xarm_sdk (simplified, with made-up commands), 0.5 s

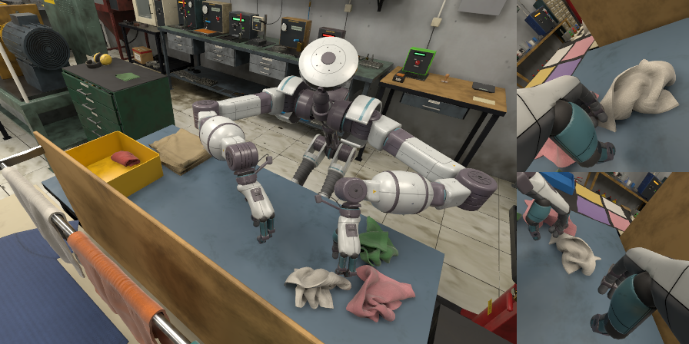R 816 141 135, 1 1 -100, 48 88 1, 40, tips 22 28 153, 30 88 155, 6 88 154. L 701 391 48, 2 1 -100, -77 -64 -2, 40, tips 22 -28 153, 30 -88 154, 6 -88 154. Base. Camera 1312 462 825, -65 -45 -61, -60 80 5
right.set_servo_cartesian([815.6, 141.3, 134.8, 179.2, 0.0, 151.6])
right.set_gripper_position(285)
right.move_thumb(21.5, 28.0, 153.4)
right.move_index(29.7, 88.1, 154.9)
right.move_middle(6.1, 88.5, 154.2)
left.set_servo_cartesian([701.3, 391.0, 48.1, -178.9, -0.1, -50.0])
left.set_gripper_position(282)
left.move_thumb(21.6, -28.1, 153.2)
left.move_index(29.7, -87.8, 154.4)
left.move_middle(5.6, -88.1, 154.2)
base.move(0.0, 0.0, 0.0)

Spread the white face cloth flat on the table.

right.set_servo_cartesian([815.4, 141.5, 135.3, 179.2, 0.0, 151.6])
right.set_gripper_position(286)
right.move_thumb(21.7, 27.9, 153.5)
right.move_index(29.7, 88.7, 154.4)
right.move_middle(6.1, 88.4, 154.2)
left.set_servo_cartesian([688.9, 390.9, 21.6, -178.5, 0.3, -49.8])
left.set_gripper_position(281)
left.move_thumb(21.8, -27.6, 153.3)
left.move_index(29.7, -87.2, 153.9)
left.move_middle(5.6, -88.1, 153.8)
base.move(0.0, -0.1, 0.0)
